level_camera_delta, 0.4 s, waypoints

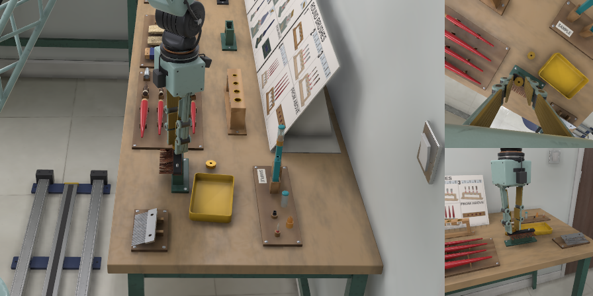R -61 1047 1533, 0 100 0, 46 0 -89, 34. Base. Camera 1136, 3 57 82, 100 -5 0

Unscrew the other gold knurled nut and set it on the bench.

R500500500500576500500
